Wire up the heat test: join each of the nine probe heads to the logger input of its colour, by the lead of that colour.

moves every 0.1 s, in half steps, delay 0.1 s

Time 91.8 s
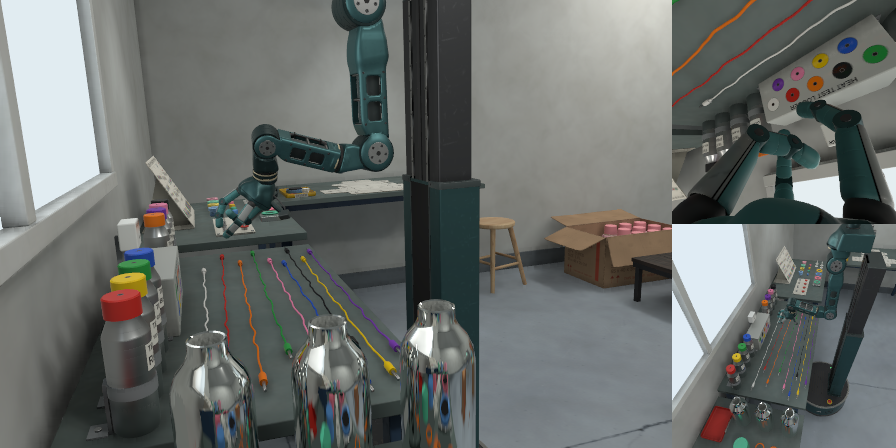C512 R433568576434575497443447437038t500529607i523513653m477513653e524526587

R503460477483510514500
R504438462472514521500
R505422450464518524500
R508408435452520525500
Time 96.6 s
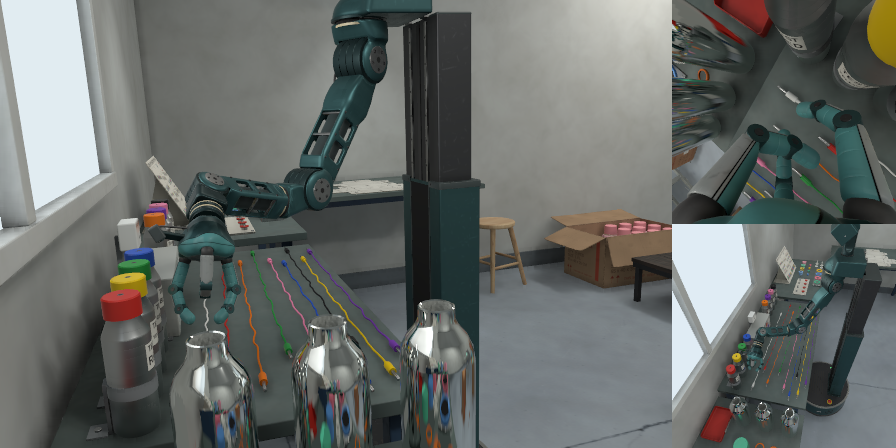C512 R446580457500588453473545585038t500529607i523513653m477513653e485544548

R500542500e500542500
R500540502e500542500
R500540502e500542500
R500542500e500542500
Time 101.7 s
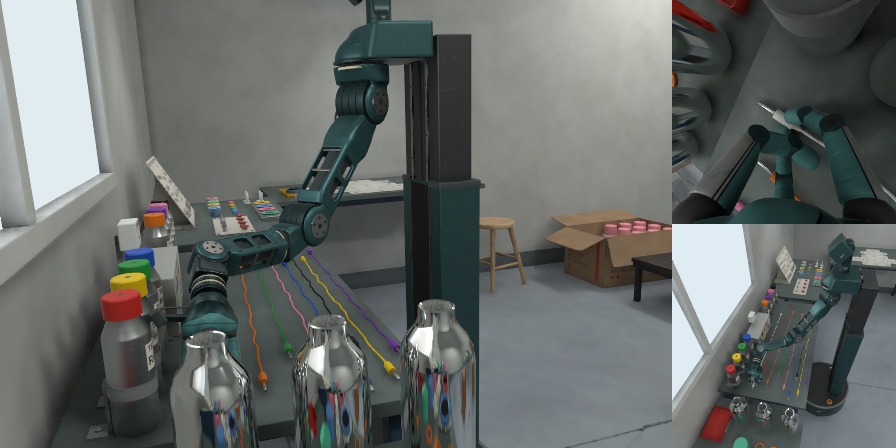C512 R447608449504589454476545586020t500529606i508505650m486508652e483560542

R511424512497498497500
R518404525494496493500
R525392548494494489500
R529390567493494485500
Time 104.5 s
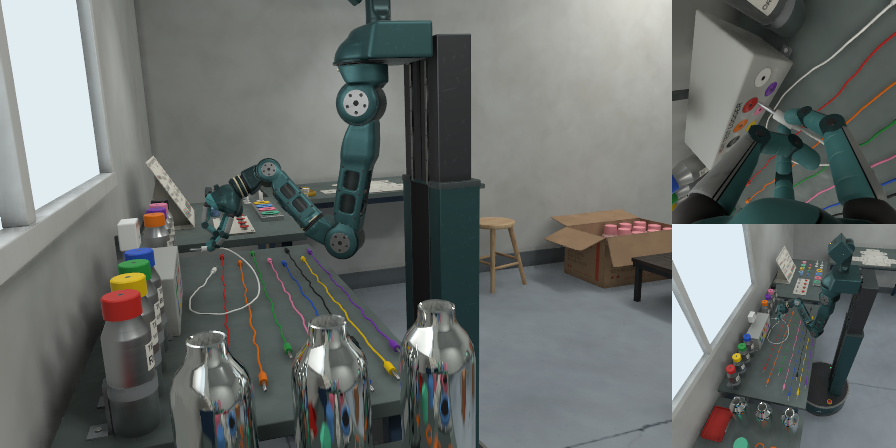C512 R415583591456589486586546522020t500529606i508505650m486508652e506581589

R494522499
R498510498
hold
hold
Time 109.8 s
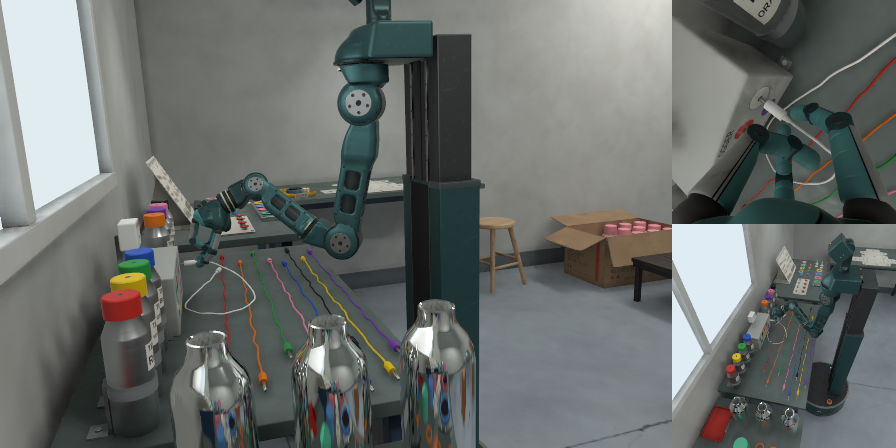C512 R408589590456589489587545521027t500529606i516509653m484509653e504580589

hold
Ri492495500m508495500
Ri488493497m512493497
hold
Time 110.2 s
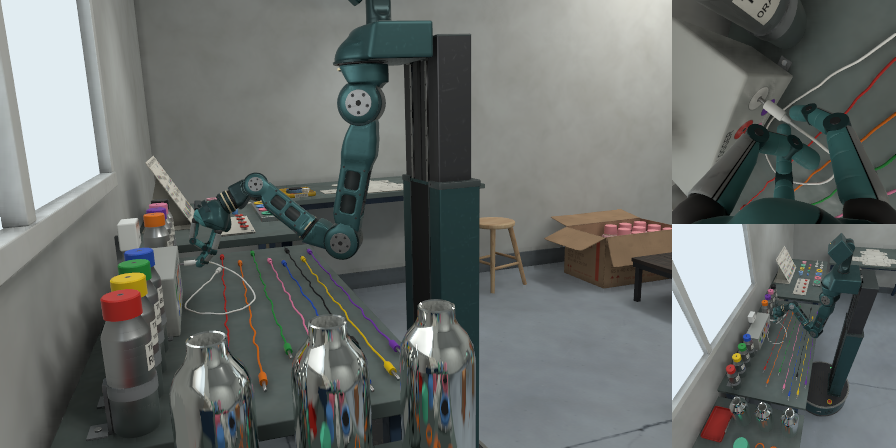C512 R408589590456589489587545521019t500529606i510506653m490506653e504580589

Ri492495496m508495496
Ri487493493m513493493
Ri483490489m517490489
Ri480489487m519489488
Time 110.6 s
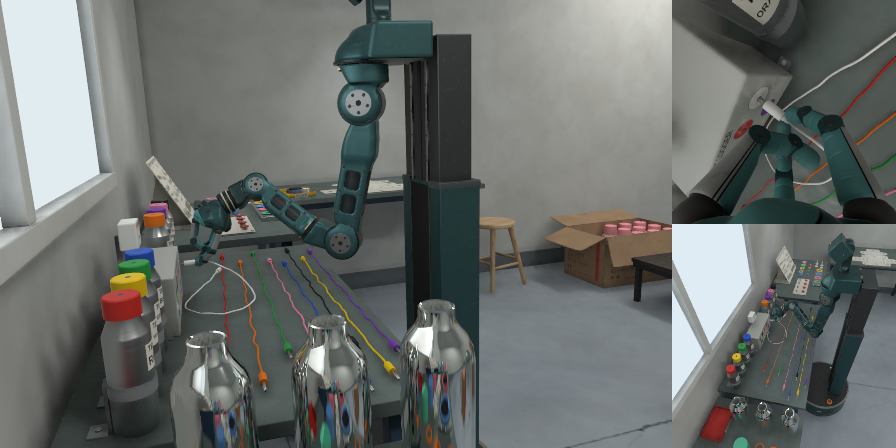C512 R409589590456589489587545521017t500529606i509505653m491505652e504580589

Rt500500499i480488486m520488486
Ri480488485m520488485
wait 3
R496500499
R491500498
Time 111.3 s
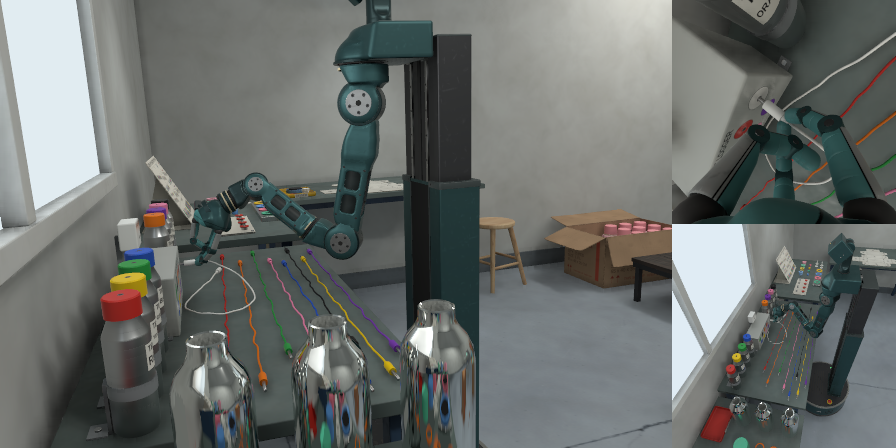C512 R408589590456589489587545521016t500529605i509505652m491505652e504580589

R485498495
R480498494
R476498493
R474500493
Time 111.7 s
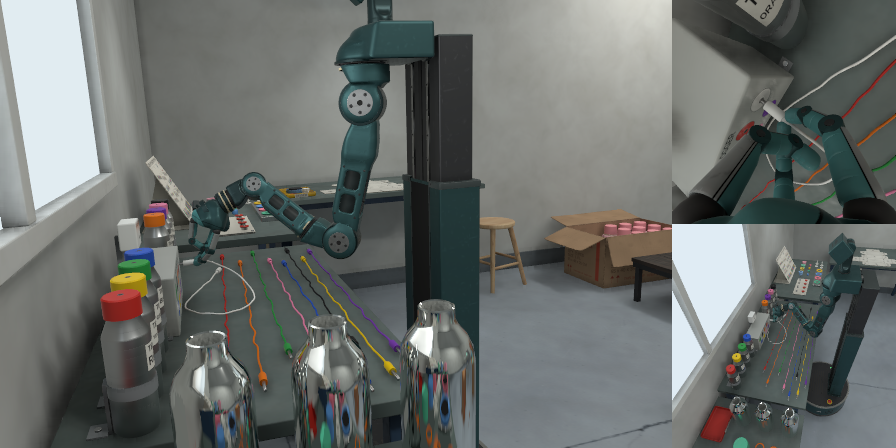C512 R407589590457590489587544522016t500529605i509505652m491505652e502580589

R476500495
hold
hold
R491496498
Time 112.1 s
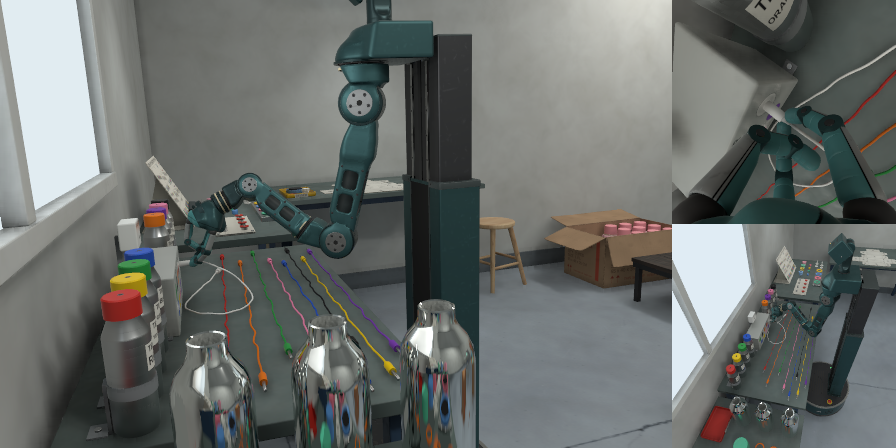C512 R405589589457590489587544522016t500529605i509505652m491505652e501580589

hold
hold
R485498497
R480498494
R480496494
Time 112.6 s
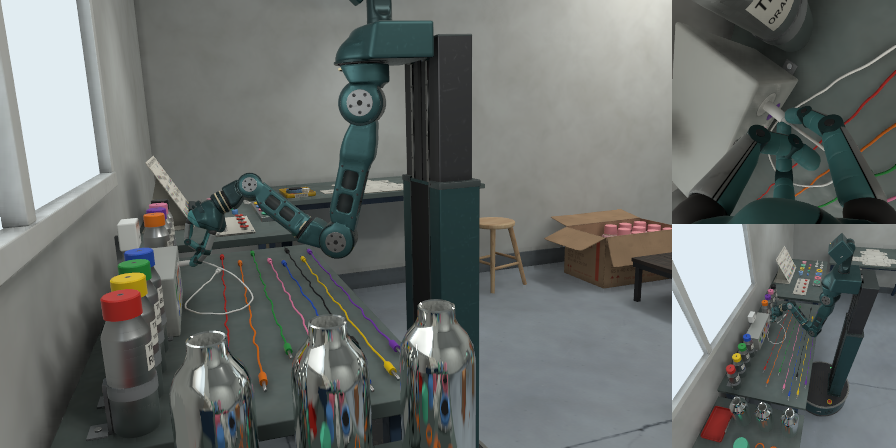C512 R405589589457590489587544522016t500529605i509505652m491505652e500579589

hold
hold
R491498498
R498498500
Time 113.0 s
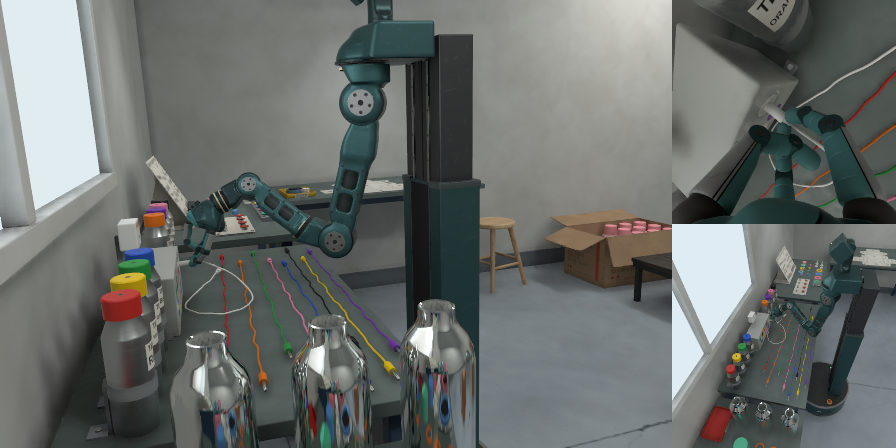C512 R405589589457590490587544522017t500529605i509505652m491505652e500579589

R502500502
R504500501
R504500501
hold
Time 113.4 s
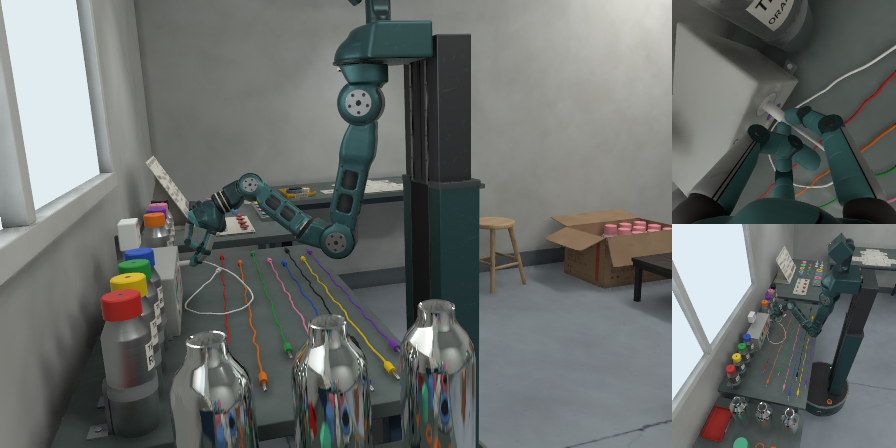C512 R405589589456589489587545522016t500529605i509505652m491505652e501580589

hold
hold
Ri508504500m492504500
Ri510506499m490506499
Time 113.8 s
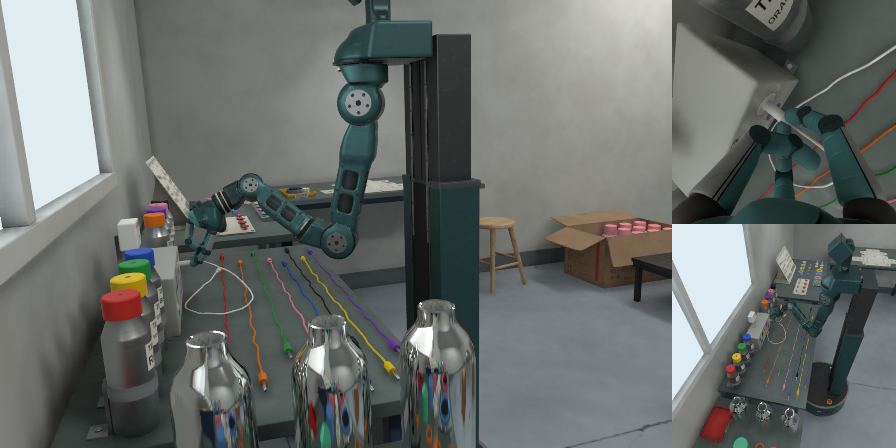C512 R405589589456589489587545521017t500529605i509505651m490506652e502580589

Ri510506499m490506499
Rt500500501i508505500m492505500
Ri501501501m499501501
Ri498499502m502499502
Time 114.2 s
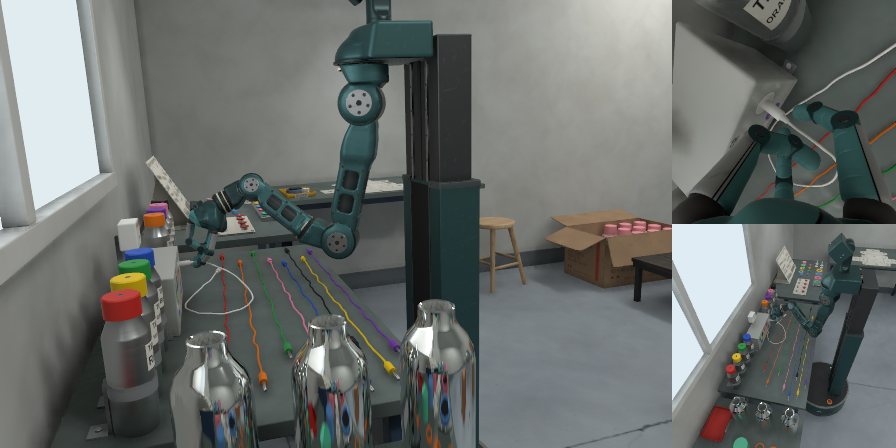C512 R406589589456589489587545521033t500529606i519511651m481511651e502580589

Ri496498502m504498502
Rm503498501
hold
hold
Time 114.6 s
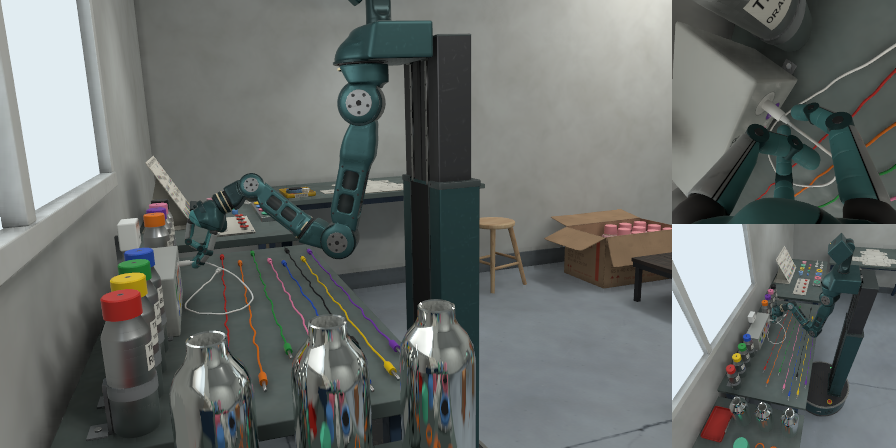C512 R406589589456589489587545521027t500529606i516509653m484509653e502580589

R507478503504498501500
R514458507513494501500
R519448512529486504500
R522448516546480504500
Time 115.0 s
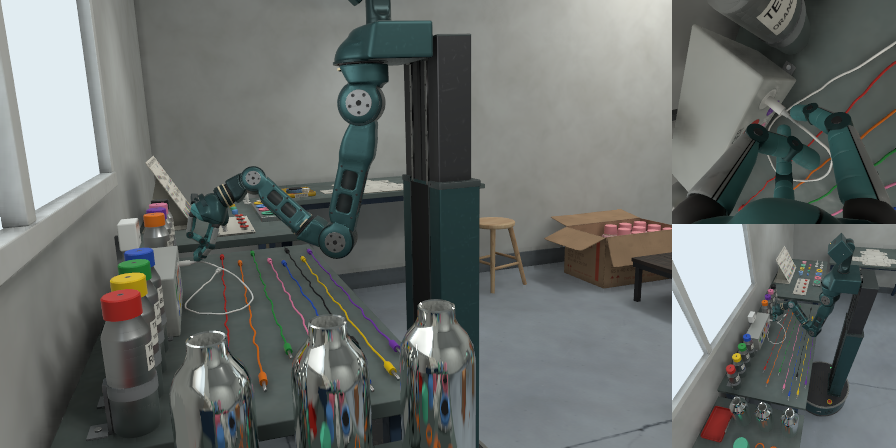C512 R408582591455589497585544531027t500529606i515509653m484509653e500579589

R522454518559474506500
R519460522567472506500
R515466523573470505500
R511470524572470503500
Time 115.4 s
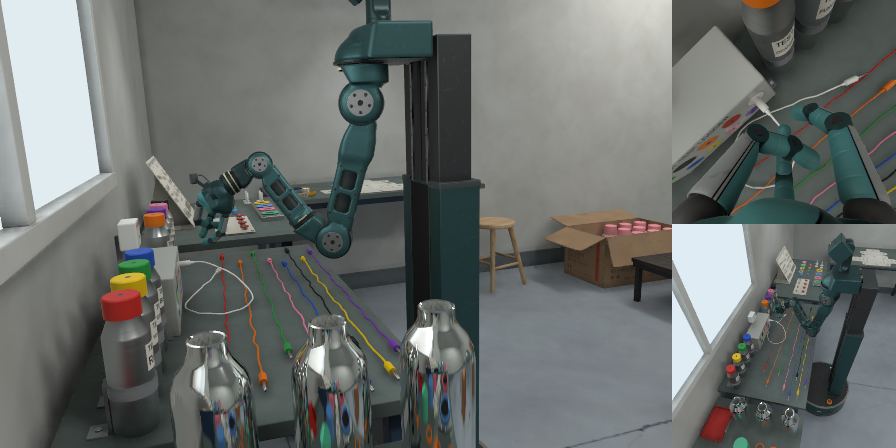C512 R412573596450582529574523563027t500529606i515509653m484509653e498579587

R512472526571468499500
R512474528572468494500
R512478528572470490500
R514480526571470488500
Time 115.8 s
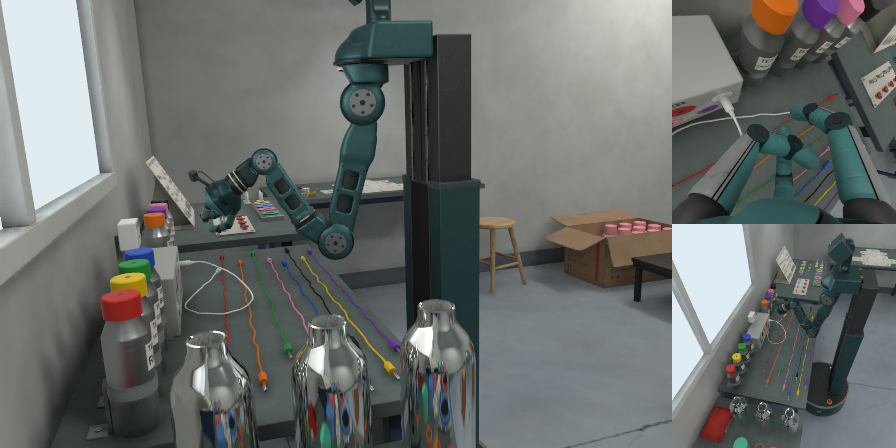C512 R415567603443561555557481580027t500529606i515509653m484509653e499579585

R514484528570470485500
R514486528571470480500
R512488526569470477500
R509490525568470473500
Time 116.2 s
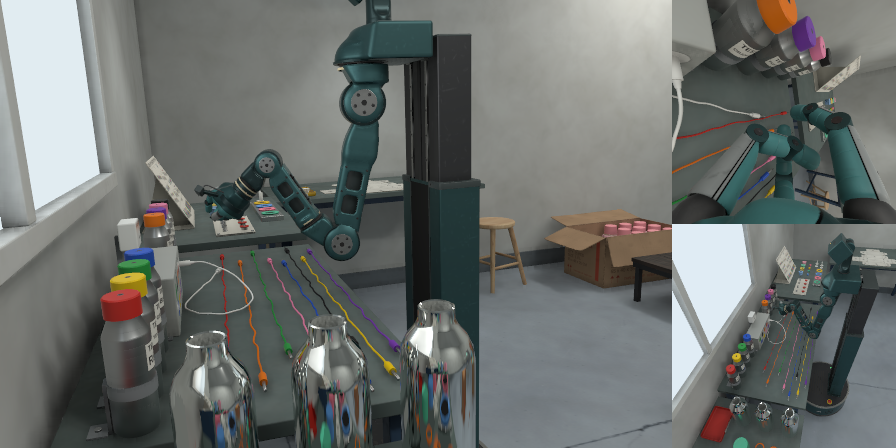C512 R418563609436538567533435568027t500529606i515509653m484509653e503580585

R506492527567470471500
R504492528567470469500
R502492528565472467500
R502492526564472465500
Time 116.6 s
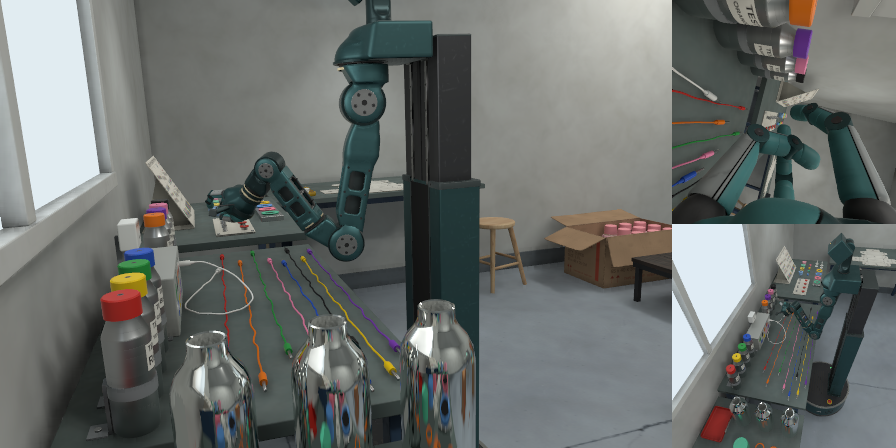C512 R419561615428521566502405533027t500529606i515509653m484509653e505581585

R498492527563472462500
R496492528560472458500
R493492526560472456500
R491496526557474453500
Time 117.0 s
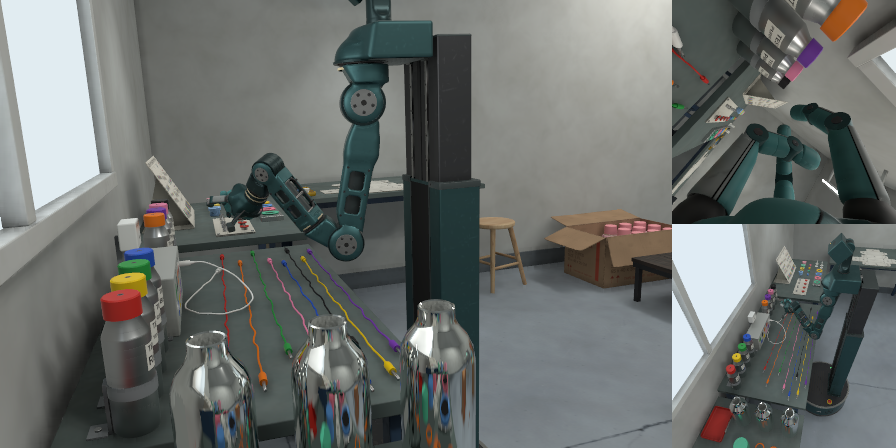C512 R418559621420516558470406486027t500529606i515509653m484509653e504580585

R490498527554474449500
R490498527550474446500
R489500525546474441500
R489504523542474438500
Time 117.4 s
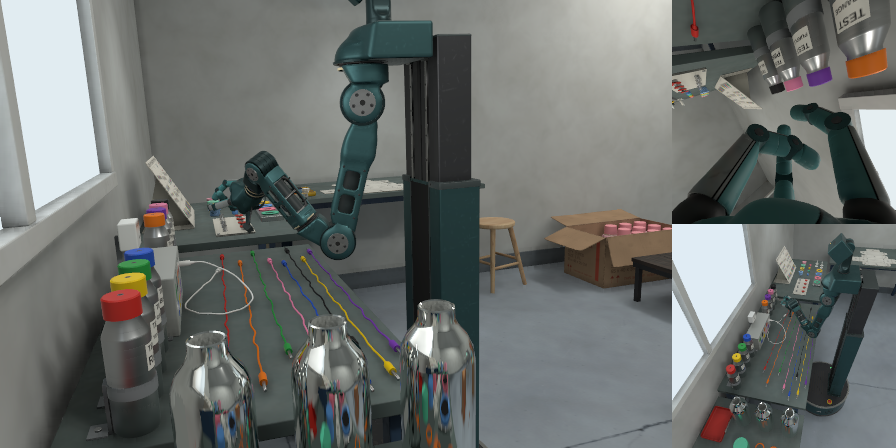C512 R417559626418527551447431451027t500529606i515509653m484509653e500580586

R488506521537474437500
R488510521534476433500
R487516517530476430500
R485522516523476427500
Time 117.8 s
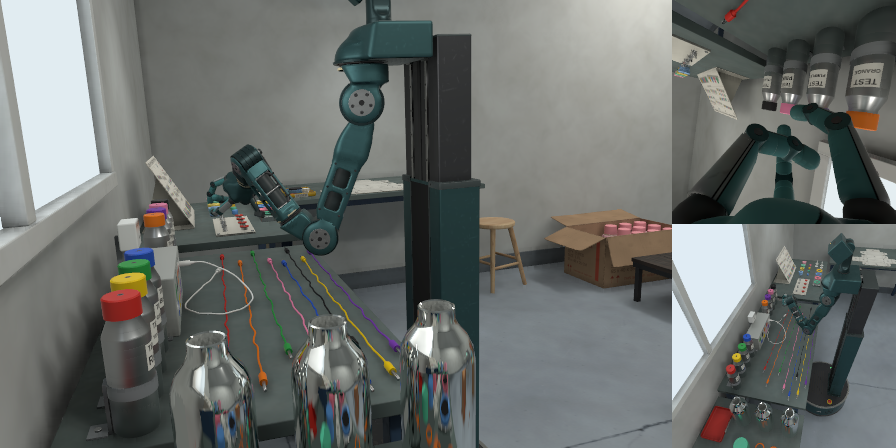C512 R414561630429552547435476428027t500529606i515509653m484509653e490577587

R482530512519476426500
R482540510517476427500
R480554504515476427500
R480566500510476426500
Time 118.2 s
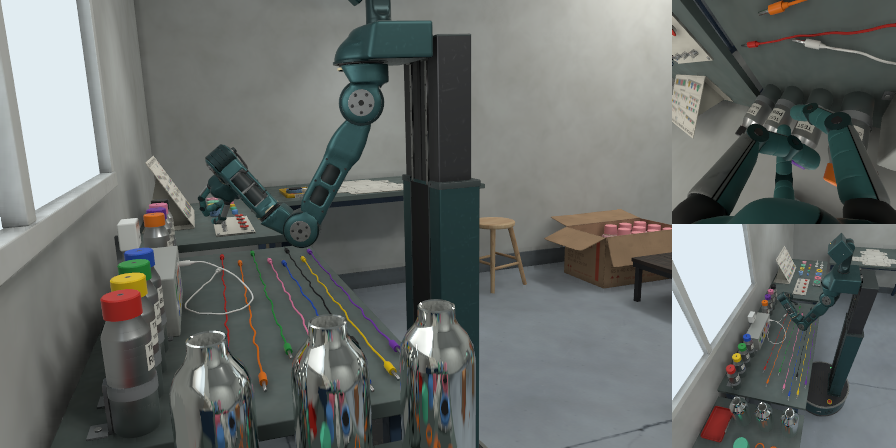C512 R411571633461581545452523416027t500529606i515509653m484509653e476570589

R483580498509476428500
R487590497508476433500
R493592497504480446500
R498584500502486461500
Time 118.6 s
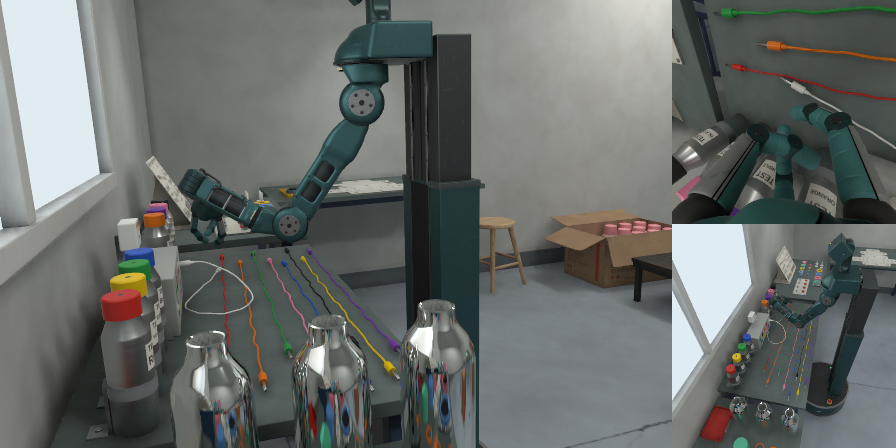C512 R409589633497589545483544412027t500529606i515509653m484509653e471567588

R500564502502492479500
R503540503500496492500
R502522502
hold
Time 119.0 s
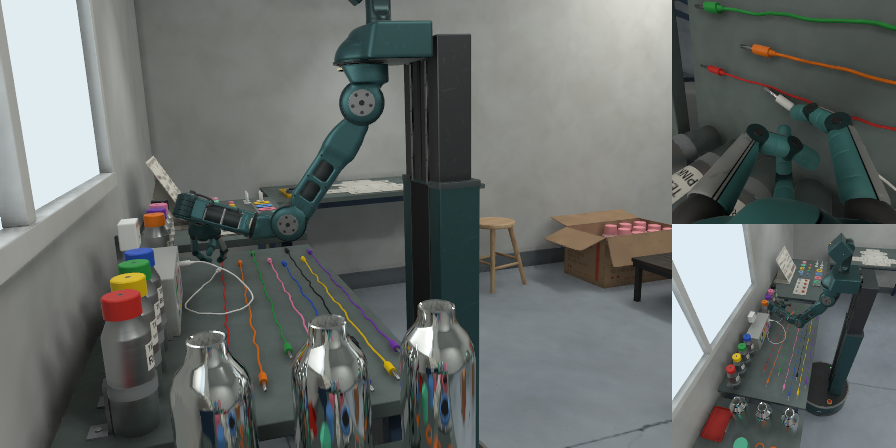C512 R410599633504589545491546411027t500529606i515509653m484509653e471567588

R500502500
hold
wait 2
R499510506500496500500
R501522514500492498500
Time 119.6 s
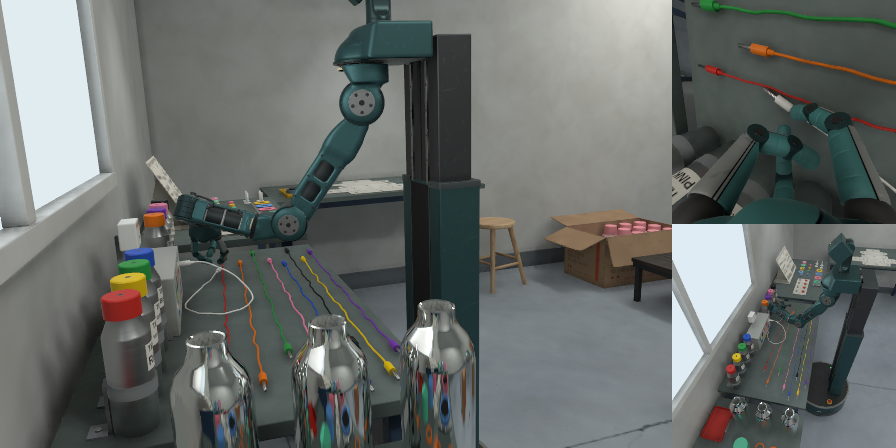C512 R410600633504589545491545411027t500529606i515509653m484509653e471567588

R502526518
R502524520
R501522516
R500520510
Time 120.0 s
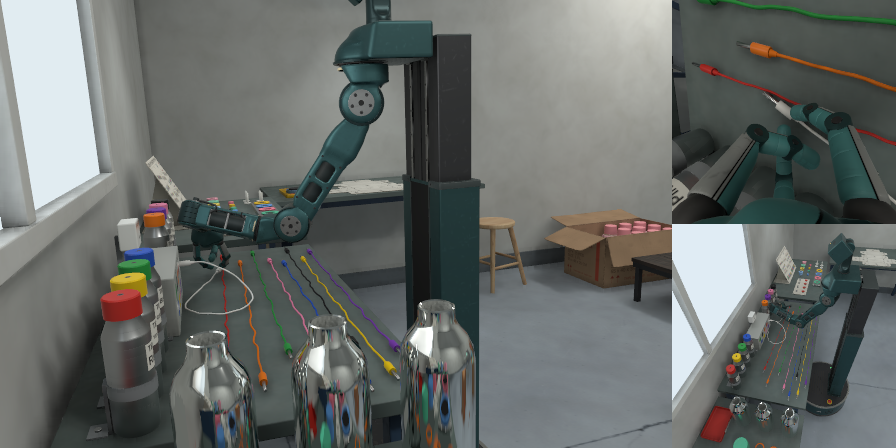C512 R410605637503589545494545411027t500529606i515509653m484509653e473568590

R499516504
R500512502
hold
R500506500
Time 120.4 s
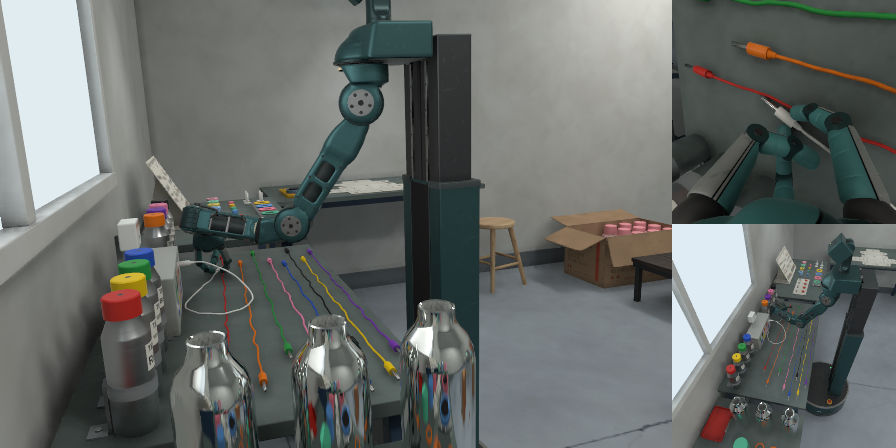C512 R410608638503589545494545411026t500529606i515509652m484509653e473568590

hold
hold
hold
hold
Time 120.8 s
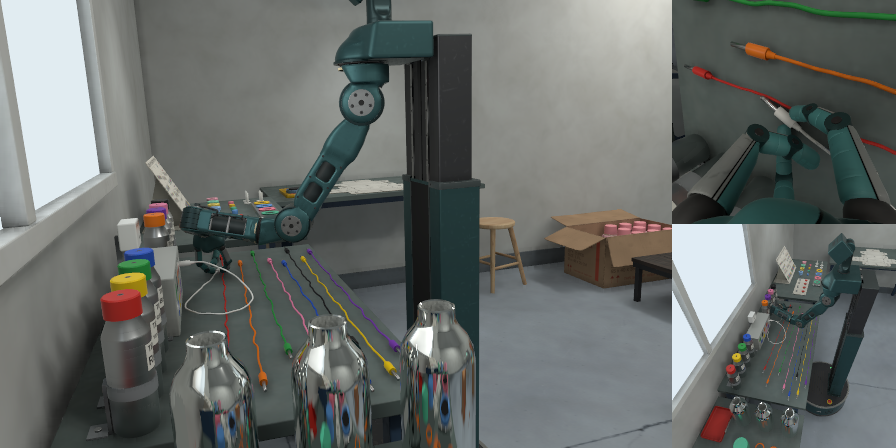C512 R410608638503589545494545411026t500529606i514508652m484509653e473568590

hold
hold
Ri484490492m516491493
Ri480488487m521488487
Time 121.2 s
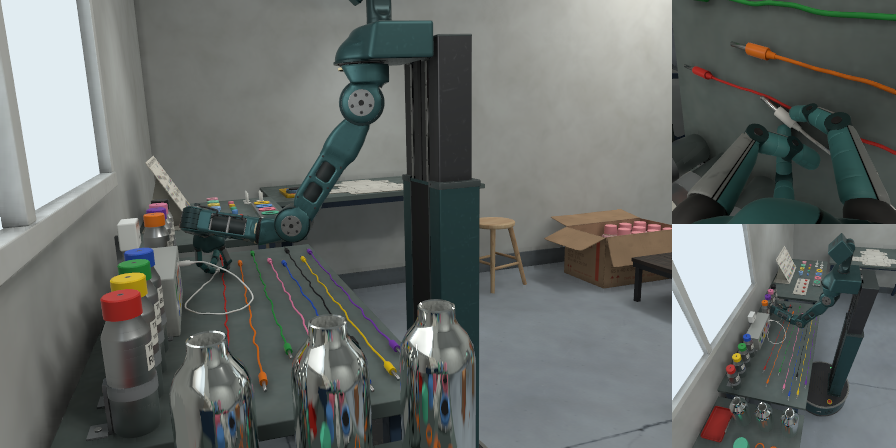C512 R410608638503589545495545411025t500529606i514508652m485509653e473568590

Ri480488486m520488486
Ri480489486m520488486
Ri480489485
hold
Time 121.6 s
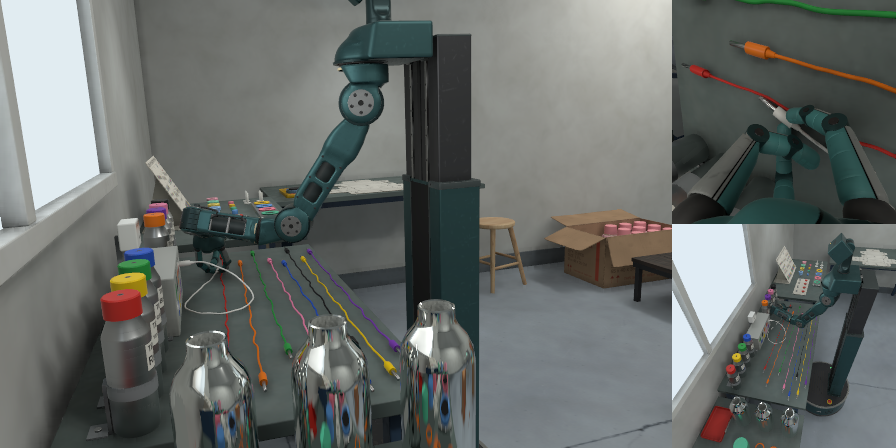C512 R410608638503589545494545411020t500529606i510506650m488507651e473568590

hold
Rt500500499i481489486
hold
hold
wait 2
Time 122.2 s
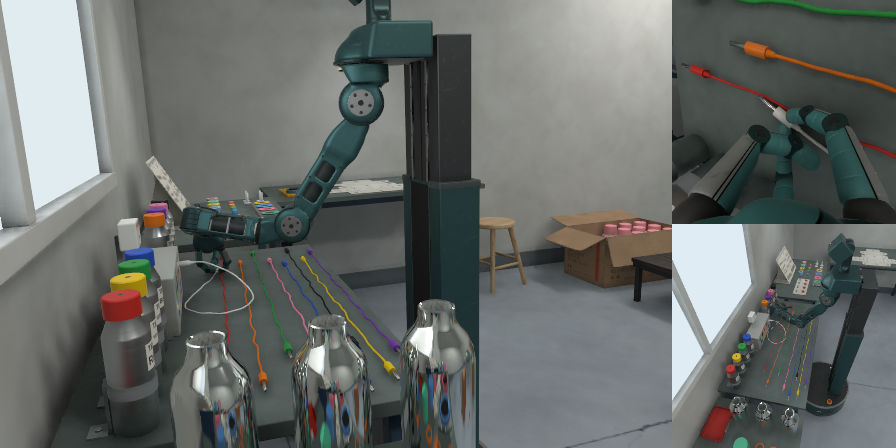C512 R410609638503589545494545411020t500529605i510506650m488507651e473568590

R500480500
R500456498497502503500
R505430495485504507500
R514414491472502512500
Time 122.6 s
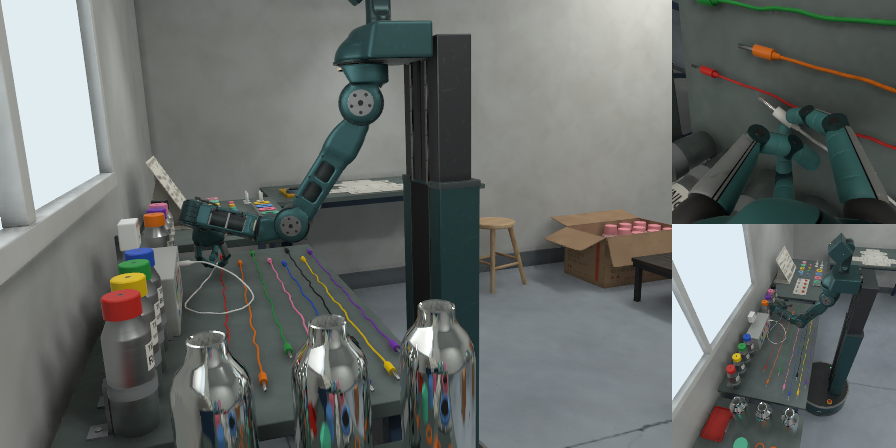C512 R410600637502591541492541409020t500529605i510506650m488507651e473568591

R525410482457494520500
R531416473447482528500
R530420461450464533500
R527422453461450535500
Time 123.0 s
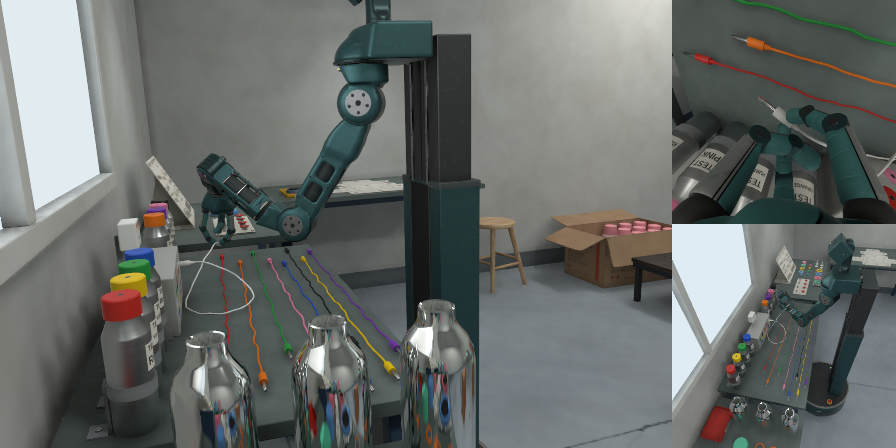C512 R415582631479598507501507400020t500529605i510506650m488507651e476570596

R521424446473440535500
R518426443483434534500
R518430441489432533500
R517428439493432532500
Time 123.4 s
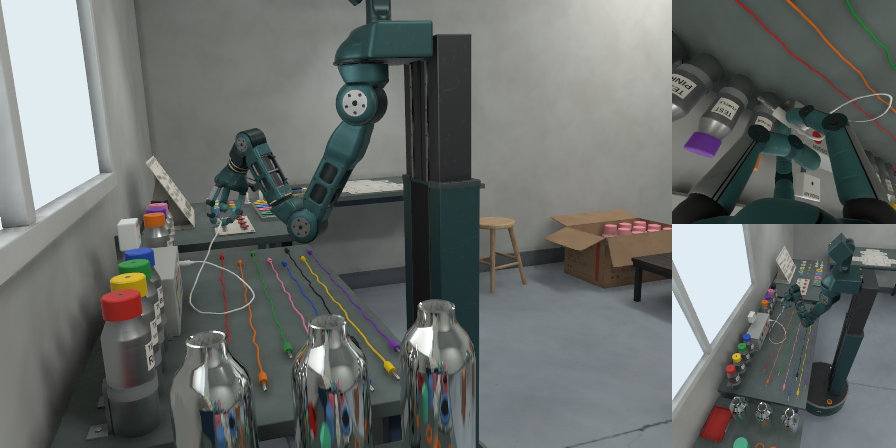C512 R419566618459589479545500411020t500529605i510506650m488507651e482572601

R517428437497430531500
R516428435500430529500
R511432430506430527500
R503434420510430528500
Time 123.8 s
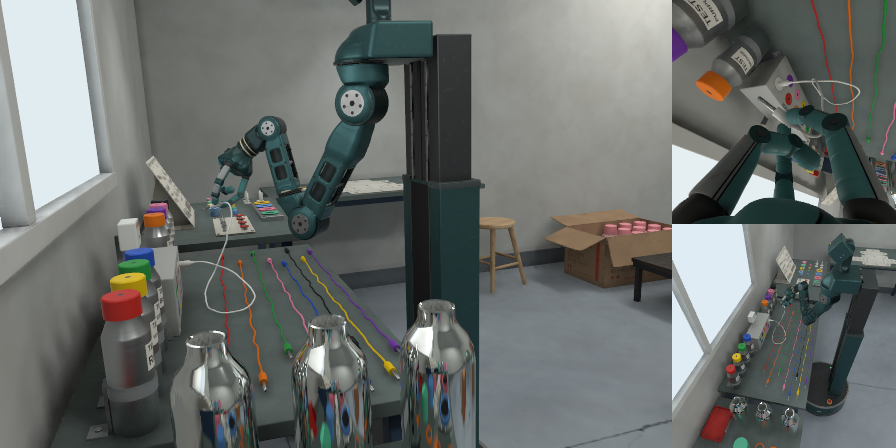C512 R422551603457581459582516445020t500529605i510506650m488507651e480570607

R485440405512432528500
R466450393512438528500
R449478388508448525500
R437510391502460518500
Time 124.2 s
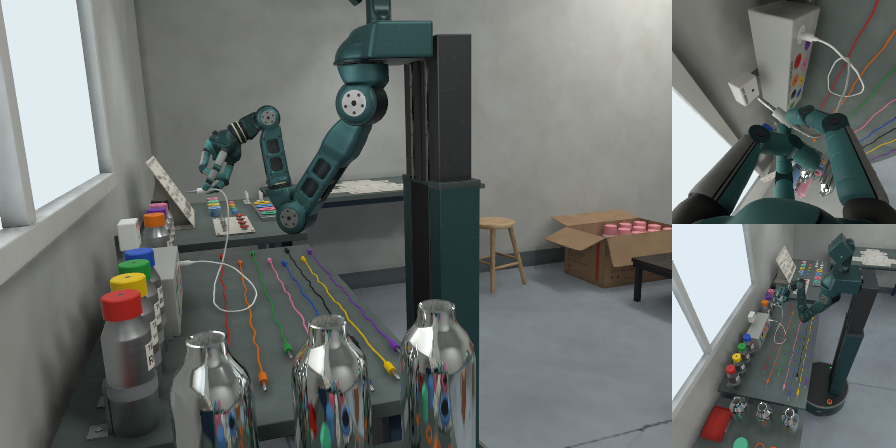C512 R416541582462577449592536487020t500529605i510506650m488507651e472566602

R436546403500476508500
R444570420498488502500
R460576439500494500500
R474570455
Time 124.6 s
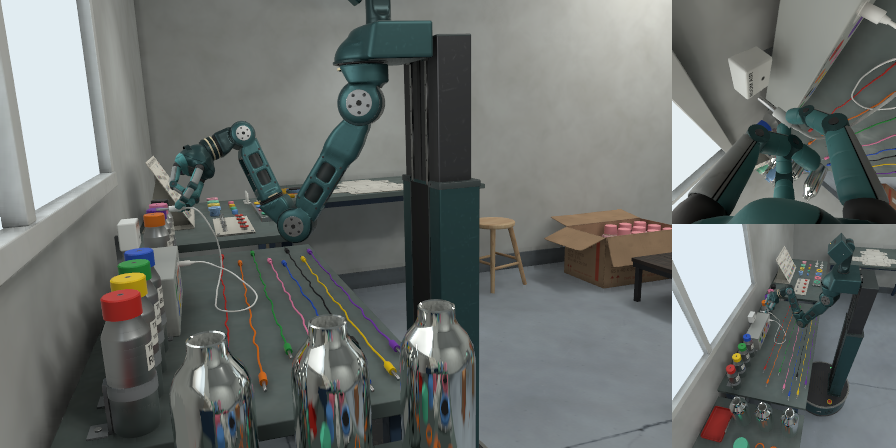C512 R404553565467577445592540500020t500529605i510506650m488507651e477570591

R485554469
R494536481500502500500
R498518490
R499508496
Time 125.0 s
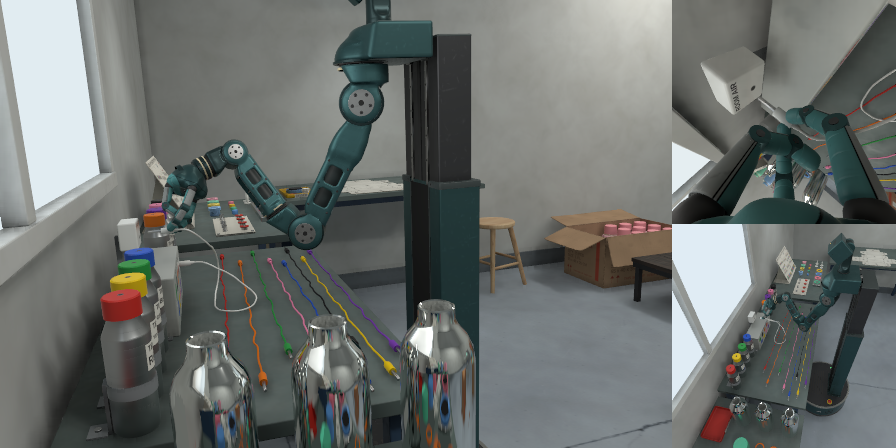C512 R402561560467577445592539500020t500529605i510506650m488507651e481573588

hold
hold
hold
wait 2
R493504495502500500500
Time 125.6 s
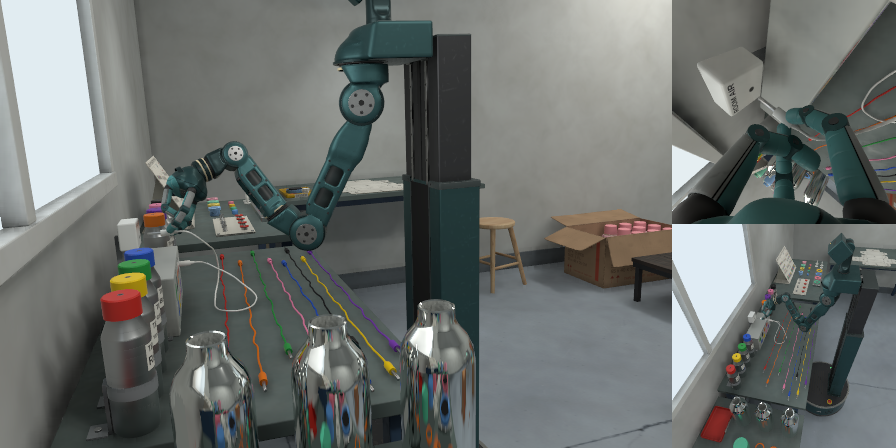C512 R402562560467577445592539500020t500529605i510506650m488507651e482573588

R486508491502498500500
R484506491
R484502493
R487500495
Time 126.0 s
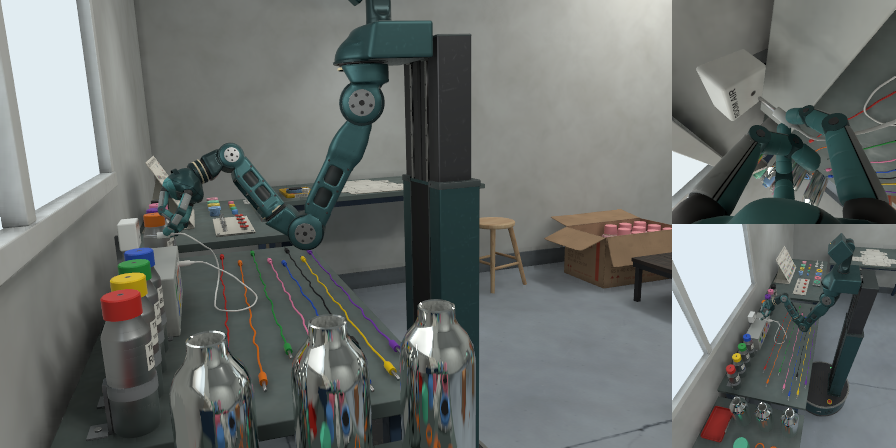C512 R400563558468577445592539501020t500529605i510506650m488507651e480572587

R489498496
R489498498
R489498498
hold
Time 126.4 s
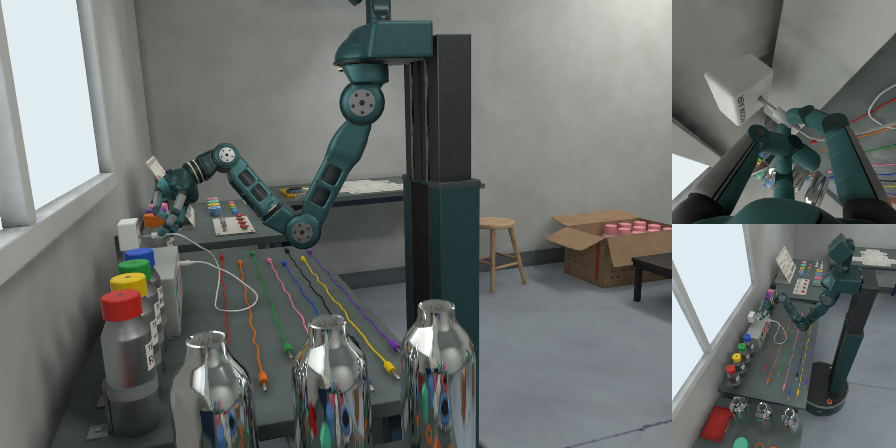C512 R397563558468577445592539501020t500529605i510506650m488507651e478572587

R498500500
hold
hold
R496498501
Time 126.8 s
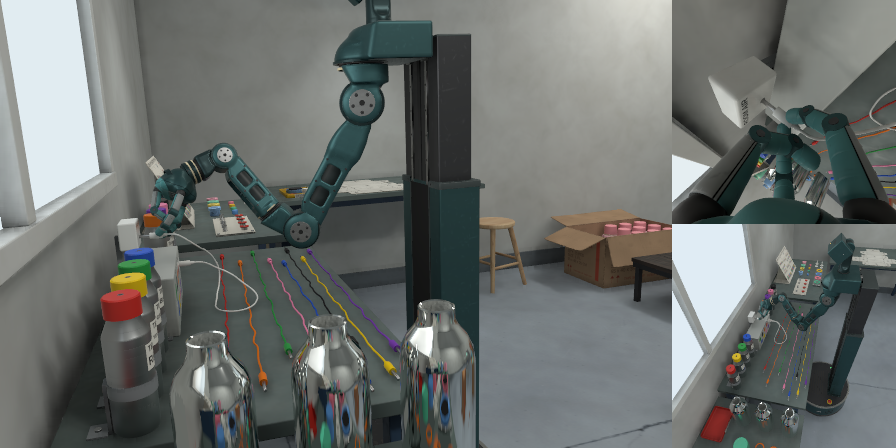C512 R396563558468577445592539501020t500529605i510506650m488507651e478571587

R492496500
R490496500
R489496498
hold
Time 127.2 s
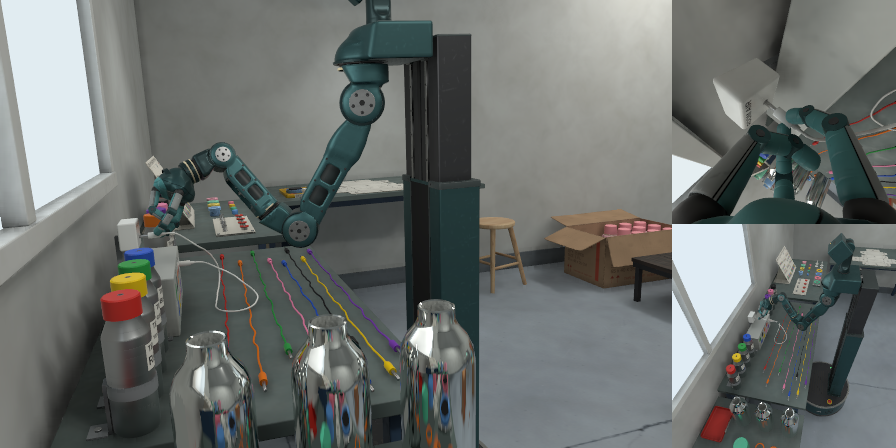C512 R395562558468577445592539501020t500529605i510506650m488507651e477571587

hold
hold
hold
Rt500500501i492495500m510494498
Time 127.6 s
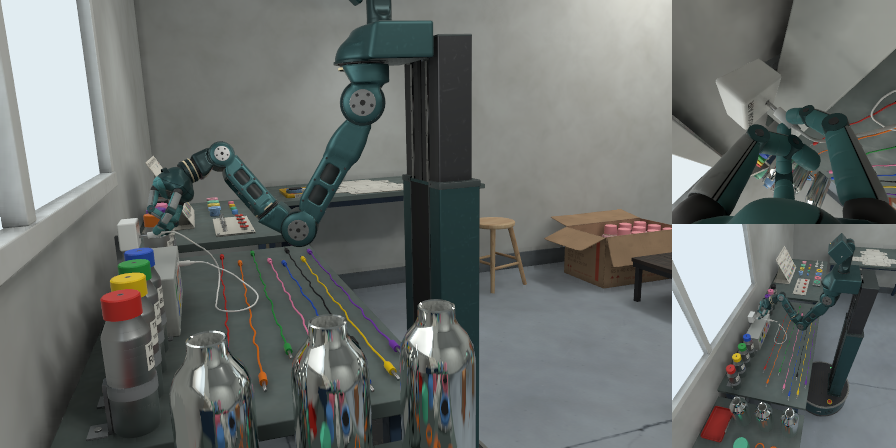C512 R395562558468577445592539501020t500529605i510506650m488507651e476570587

Ri490494500m512493498
Rt500500499
Rt500500499i488493497
Ri484491493m511494496
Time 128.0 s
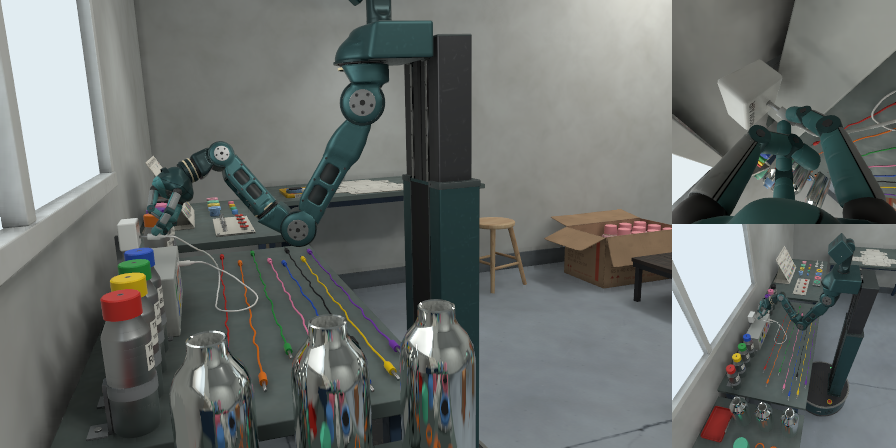C512 R395562558468577445592539501018t500529605i510506655m490506654e476570587

Rt500500501m512493495
hold
hold
hold
hold
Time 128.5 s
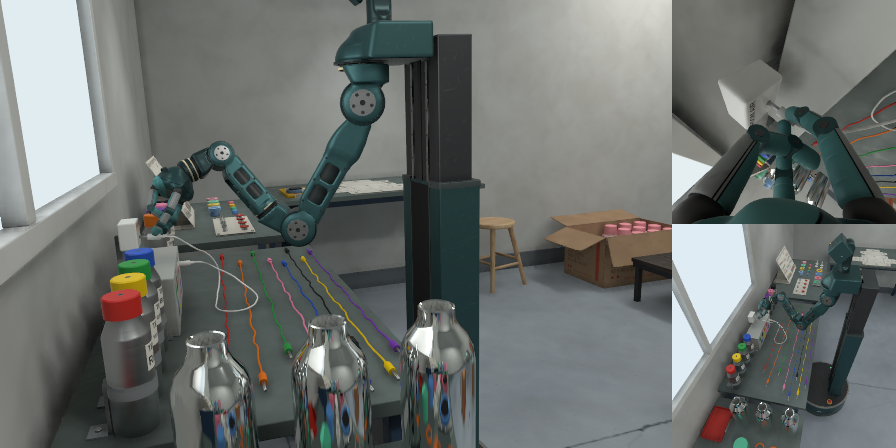C512 R395561558468577445592539501018t500529606i509505656m490506655e476570587

R498502492
R499498488
R501496485
R501496485
